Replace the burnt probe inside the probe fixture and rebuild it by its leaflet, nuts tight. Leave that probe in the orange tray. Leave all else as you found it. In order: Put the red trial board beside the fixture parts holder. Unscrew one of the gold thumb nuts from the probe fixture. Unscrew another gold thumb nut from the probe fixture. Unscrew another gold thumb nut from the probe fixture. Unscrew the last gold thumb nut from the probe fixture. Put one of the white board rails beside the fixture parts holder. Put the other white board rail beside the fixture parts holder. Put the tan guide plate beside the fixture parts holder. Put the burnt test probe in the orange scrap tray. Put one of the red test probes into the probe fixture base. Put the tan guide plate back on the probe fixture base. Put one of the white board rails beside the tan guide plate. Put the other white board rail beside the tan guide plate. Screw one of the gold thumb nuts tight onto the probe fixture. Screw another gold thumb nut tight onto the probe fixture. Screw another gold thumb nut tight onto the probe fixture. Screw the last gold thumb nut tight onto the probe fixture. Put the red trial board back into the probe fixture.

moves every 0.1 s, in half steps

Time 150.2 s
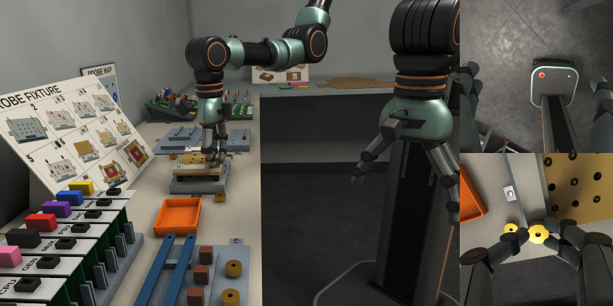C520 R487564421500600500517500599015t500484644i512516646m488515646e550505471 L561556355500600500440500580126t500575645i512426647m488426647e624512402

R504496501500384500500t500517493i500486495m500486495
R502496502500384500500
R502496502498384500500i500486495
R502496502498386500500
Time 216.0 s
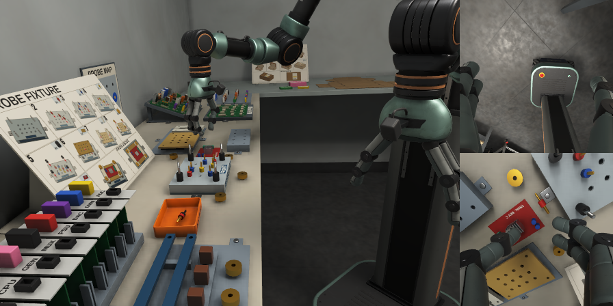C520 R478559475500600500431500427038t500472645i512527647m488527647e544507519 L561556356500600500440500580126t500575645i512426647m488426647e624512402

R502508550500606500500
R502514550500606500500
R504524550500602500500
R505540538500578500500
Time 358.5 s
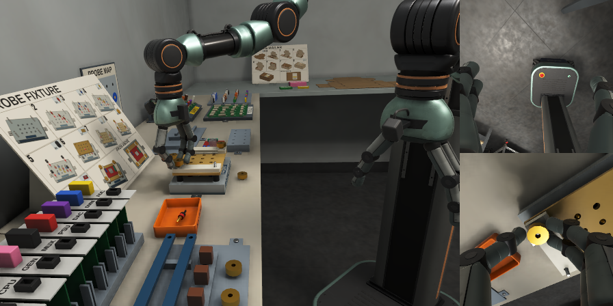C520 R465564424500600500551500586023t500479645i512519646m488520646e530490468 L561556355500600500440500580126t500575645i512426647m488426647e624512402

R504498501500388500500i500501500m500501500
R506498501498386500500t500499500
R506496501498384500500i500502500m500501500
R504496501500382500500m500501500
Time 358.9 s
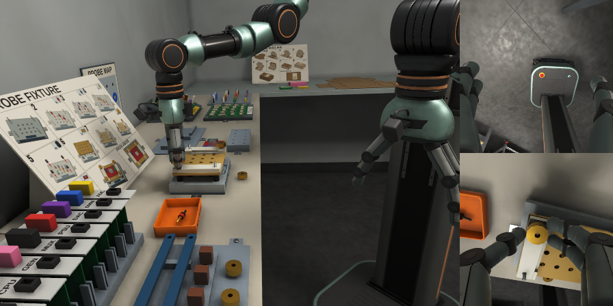C520 R465564424500600500470500595025t500479645i512520646m488521646e530491469 L561556355500600500440500580126t500575645i512426647m488426647e624512402

R504496501500386500500t500499500
R504498501500386500500
R504498503500386500500
R502496504500384500500
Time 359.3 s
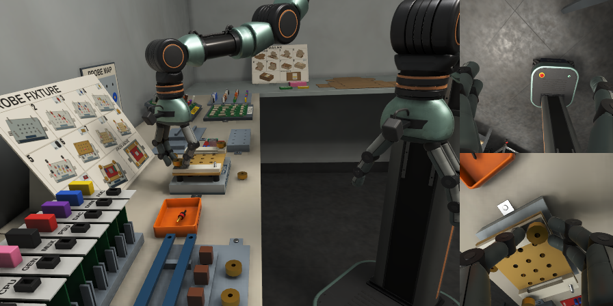C520 R466564424500600500409500541027t500478645i512521646m488521646e530491469 L561556355500600500440500580126t500575645i512426647m488426647e624512402

R502496504500384500500
R502498504500384500500
R502498504500384500500
R502498502500384500500
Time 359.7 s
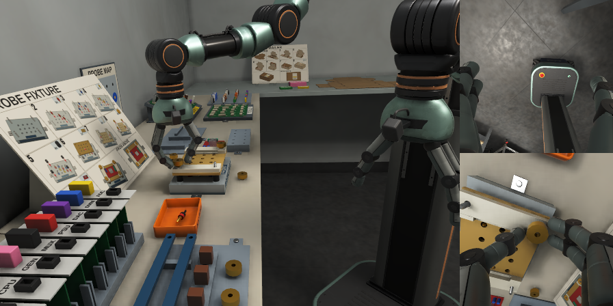C520 R466564424500600500409500459027t500478645i512522646m488521646e530491469 L561556355500600500440500580126t500575645i512426647m488426647e624512402

R502496502500384500500
R502496502498386500500
R502498502500386500500
R500498502500386500500
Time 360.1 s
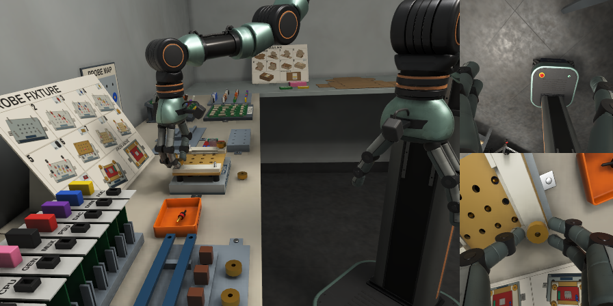C520 R465564424500600500471500404027t500478645i512522646m488521646e530491469 L561556355500600500440500580126t500575645i512426647m488426647e624512402

R500496502500386500500
R500496502500386500500
R502498500500384500500
R502496500500382500500
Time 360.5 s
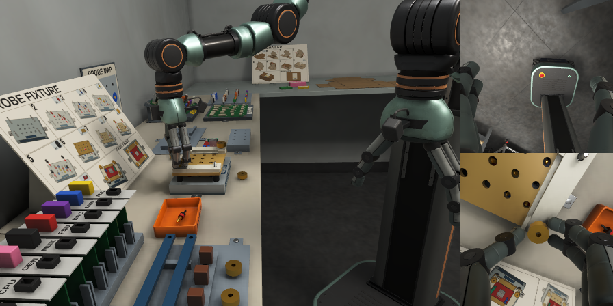C520 R465564425500600500542500409027t500478645i512522646m488521646e530491469 L561556355500600500440500580126t500575645i512426647m488426647e624512402

R502496500500384500500
R502498500500384500500
R502498500500384500500
R502498500498386500500
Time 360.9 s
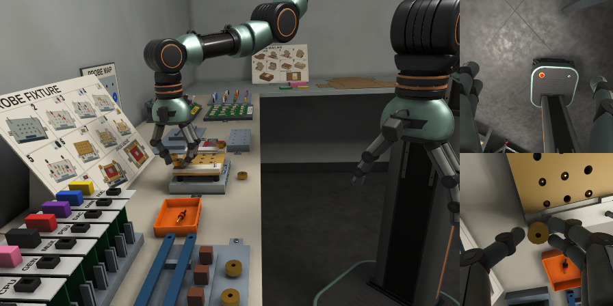C520 R465564424500600500598500482027t500478645i512522646m488521646e530490469 L561556355500600500440500580126t500575645i512426647m488426647e624512402

R504496499498384500500
R504496501500418502500
R504498501500464502500
R502498502
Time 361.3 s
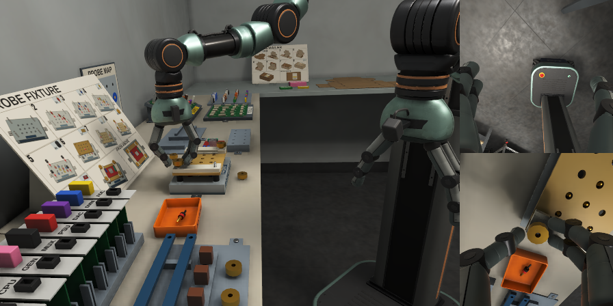C520 R465564424500600500592500540027t500478645i512522646m488521646e530491469 L561556355500600500440500580126t500575645i512426647m488426647e624512402

hold
hold
hold
Rt500504500i500496500m500495500
hold
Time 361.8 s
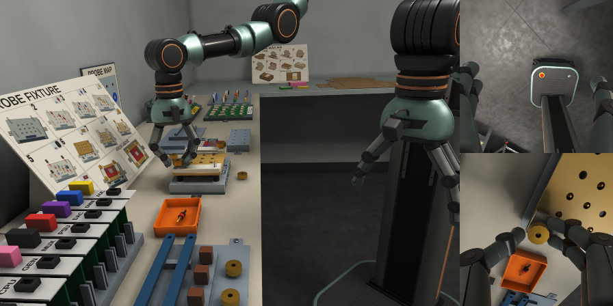C520 R465564424500600500592500540024t500479645i512520646m488520646e530491469 L561556355500600500440500580126t500575645i512426647m488426647e624512402

R504498501500502500500t500504500i500496500
R504498501500504500500t500499500i500501500m500499500
R502498500500510500500t500507498i500496499m500495498
R502498500500524500500t500514494i500490496m500489496
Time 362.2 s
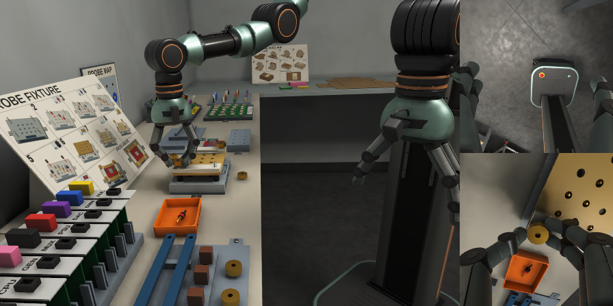C520 R465564424500600500594500534019t500482645i512518646m488518646e530491469 L561556355500600500440500580126t500575645i512426647m488426647e624512402

R502496502500560500500t500515494i500489496m500488496
R502496504500596500500t500514494i500490496m500487495
R502496504500614500500t500515494i500490496m500486495
R502496504500614500500t500516494i500488496m500485495
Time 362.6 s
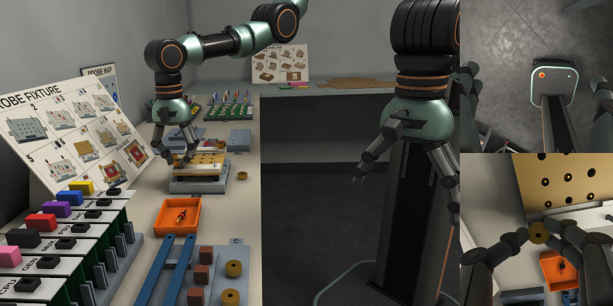C520 R465564424500600500594500467015t500484644i512516645m488516646e530490469 L561556355500600500440500580126t500575645i512426647m488426647e624512402

R504496503500616500500m500486495
R504496501500616500500
R504496501500616500500
R504496501500616500500t500515494i500489496m500487495
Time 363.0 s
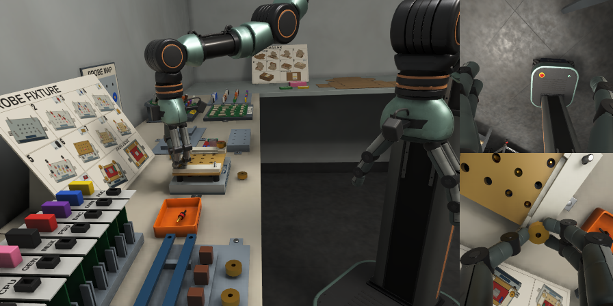C520 R465564425500600500538500407015t500484645i512516646m488516646e530491469 L561556355500600500440500580126t500575645i512426647m488426647e624512402

R504496501500616500500t500514494
R504496501500614500500i500490496m500488495
R504496499500616502500t500513495i500490497m500488496
R504496499500616502500
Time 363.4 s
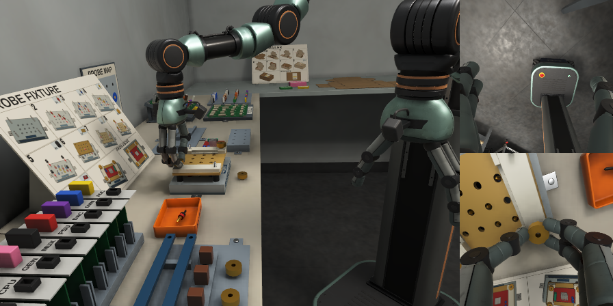C520 R466564425500600500466500406015t500484645i512516646m488516646e531491469 L561556355500600500440500580126t500575645i512426647m488426647e624512402

R504496499500616500500t500514494
R502496500500618500500
R502496500500616500500t500512495i500492497m500490496
R502496500498614500500
